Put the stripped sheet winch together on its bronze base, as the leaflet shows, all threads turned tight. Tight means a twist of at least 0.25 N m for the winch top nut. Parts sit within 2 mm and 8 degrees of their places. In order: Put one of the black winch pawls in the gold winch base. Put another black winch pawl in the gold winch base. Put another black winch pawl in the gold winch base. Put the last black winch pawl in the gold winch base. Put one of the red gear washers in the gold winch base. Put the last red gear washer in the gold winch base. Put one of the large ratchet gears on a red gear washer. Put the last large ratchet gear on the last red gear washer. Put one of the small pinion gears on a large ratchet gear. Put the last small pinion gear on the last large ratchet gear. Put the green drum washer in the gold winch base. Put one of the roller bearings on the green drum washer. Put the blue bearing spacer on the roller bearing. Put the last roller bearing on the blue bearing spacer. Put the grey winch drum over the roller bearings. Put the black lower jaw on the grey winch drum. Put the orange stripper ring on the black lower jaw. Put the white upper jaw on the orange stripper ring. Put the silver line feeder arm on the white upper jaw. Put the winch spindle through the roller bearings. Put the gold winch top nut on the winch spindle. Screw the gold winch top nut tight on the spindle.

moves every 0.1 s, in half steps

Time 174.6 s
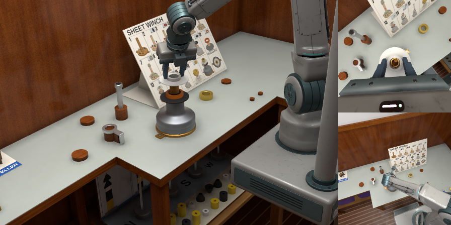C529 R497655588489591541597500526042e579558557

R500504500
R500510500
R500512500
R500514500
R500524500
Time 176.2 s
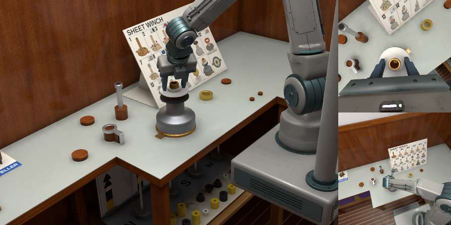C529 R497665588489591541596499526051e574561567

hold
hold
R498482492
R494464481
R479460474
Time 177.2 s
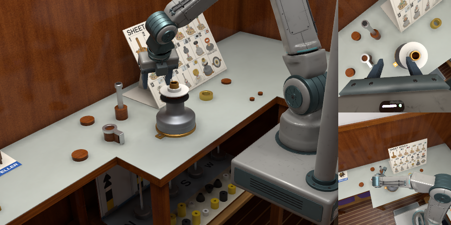C529 R481659580489591541596500527061e563566576

R400542483500496500500
R402548484
R402552484501496503500
R404554488501496503500
R415558490e418570510
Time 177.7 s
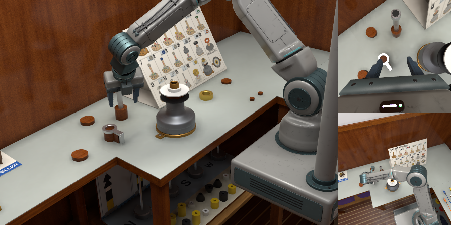C529 R454671575488591540595500530066e536583583

R431560491500498500500
R457552495
R481540499499498502500
R494520501
hold
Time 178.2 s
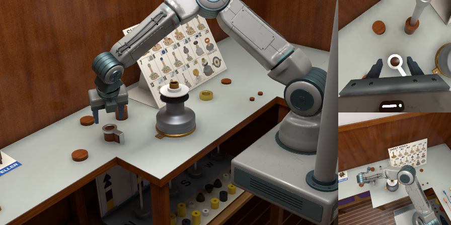C529 R444683574487591540595500532066e525594583

hold
hold
hold
hold
R502518501
R502536504
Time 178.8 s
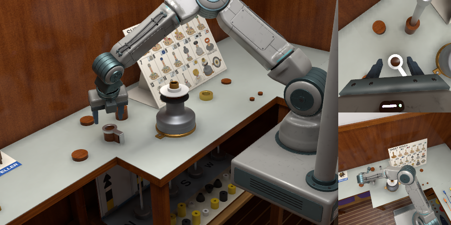C529 R444684574487591540595500532066e524594583

R501538503
R499526502
R502514501
hold
hold
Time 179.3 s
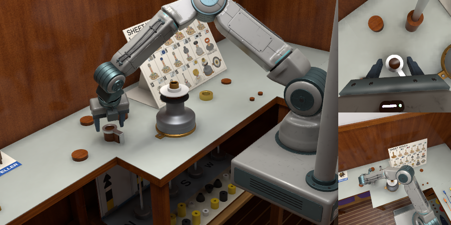C529 R444691575487591540595500532066e522596584

R500498500500500500469
hold
hold
hold
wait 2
R503480499
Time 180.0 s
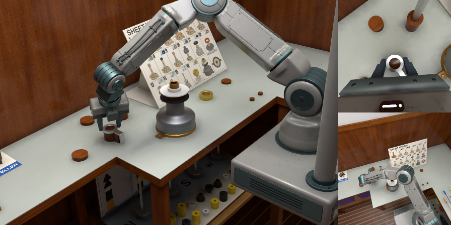C529 R444691575487591540595500532047e522596584

R507462500
R518450502
R528446505
R546438507e552452506
R564430510e569442506
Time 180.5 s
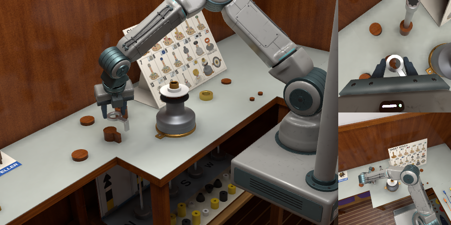C529 R450678575487591540595500532047e531587584

R574428512e582434500
R579428513500498500500e589434490
R582432515
R585436517
R586446520500498500500
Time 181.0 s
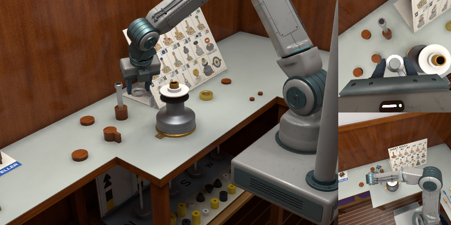C529 R471660579486591540595500533047e555570580

R584456523500496500500
R578470527500496500500
R570482529501496498500
R560494526501496498500
R550504522500496500500
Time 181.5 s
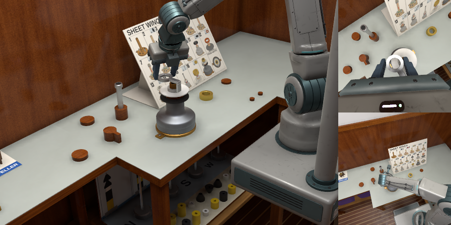C529 R491654586485591540593500536047e578559564

R536514515500496500500
R522520510
R511516505
hold
hold
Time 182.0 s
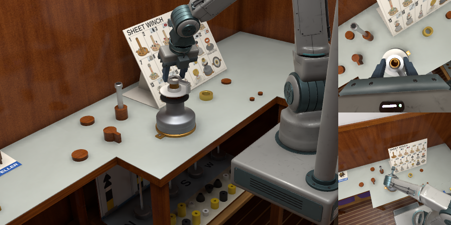C529 R497657588484591539593500538047e581558557

hold
hold
hold
R499504502500498500500
R497510501
R498514499500498500500
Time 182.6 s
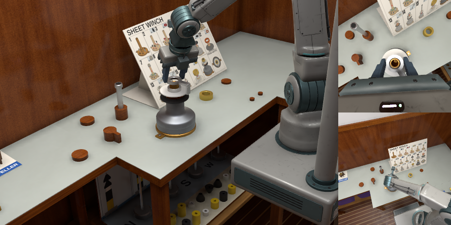C529 R496658588484591539592500538047e580558559

R500516500
R500518500
R500522500
R500514500
hold
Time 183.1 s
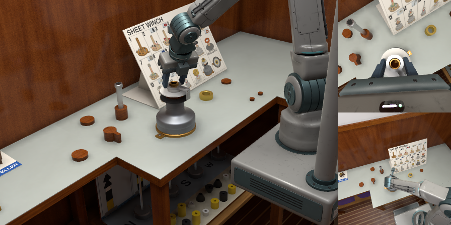C529 R496662588483590539592500539047e578559564

R502504501
hold
R502504501500500500510
R500504500498500499508
hold
hold
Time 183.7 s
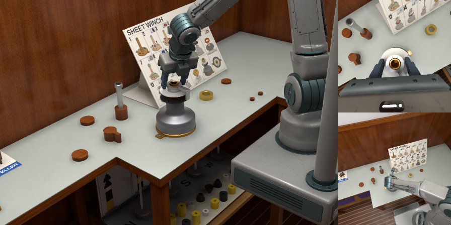C529 R496663588484591539592500539055e578560564

hold
hold
hold
R501482496
R500464490
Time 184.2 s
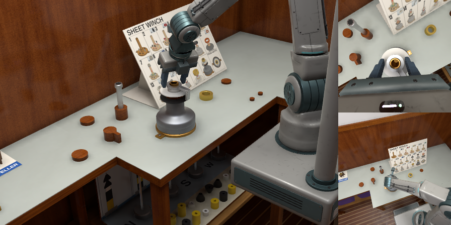C529 R496660588484591539592500539055e579559563

R488460492497500498500
R473468501492502497497
R450480517486502495497
R433488527483504493496e449538628
R419496537480504491500
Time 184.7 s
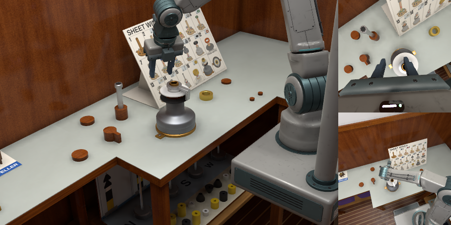C529 R484654590489595529593500537048e574563575

R411500541477504491497
R409502542477504491500
R409504542478504493500
R410508543478504493500
R415510539480504494500
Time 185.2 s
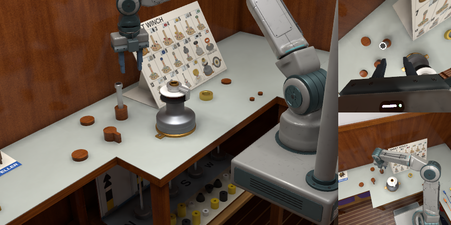C529 R460655601498600508594499534045e551582599

R430518532483504496500
R449524525488504497500
R470528516494502498500
R485530507497500501500
R497518501
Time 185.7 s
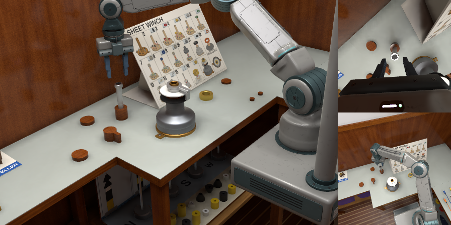C529 R450662606500600500595500532045e538595603

hold
hold
hold
R499518502
R499536502e497516512
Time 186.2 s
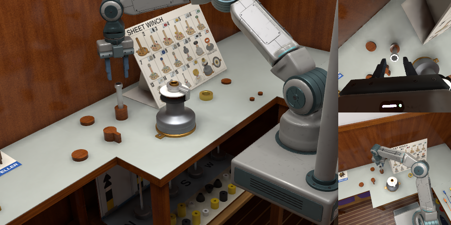C529 R451664606500600500595500532045e538595604

R499540502
R500528500
R501514498
hold
hold
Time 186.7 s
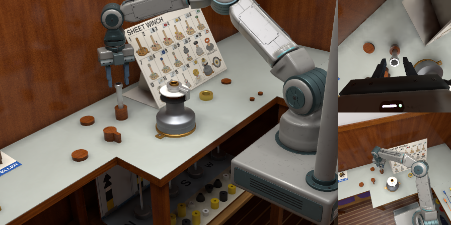C529 R450670606500600500595500532045e538598606

R500500500500500500469
hold
hold
hold
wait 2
R500478500
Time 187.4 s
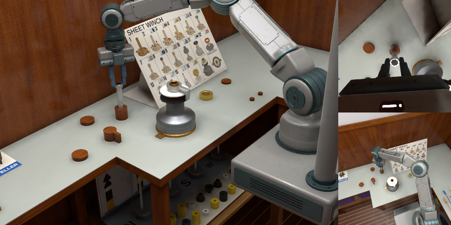C529 R450670606500600500595500532025e537598606

R500452500
R501428498500502500500
R508418496500504500500
R524420490500512500500
R545428484500520500500
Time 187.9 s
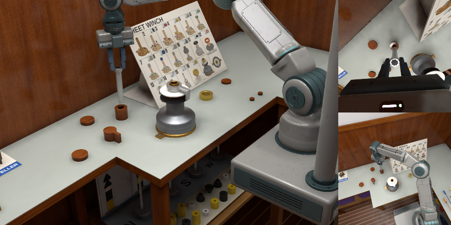C529 R452653605500600500596500528025e541591602

R562438477500530500500
R571444471500536500500e571438478
R576448467498536499500
R577450468498536499500
R577452468500538500500
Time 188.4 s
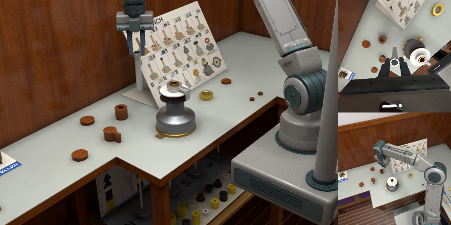C529 R469640598500600500600500501025e559575594

R577452468500538500500
R576452470498536499500
R575454471498536499500
R570462472501534498500
R561472474501530498500
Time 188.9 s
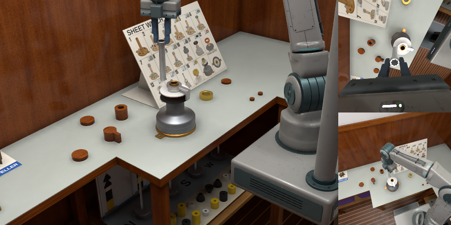C529 R491627589500600500593500464025e577562574

R541492482500520500500
R524508493500512500500
R511510498
hold
hold
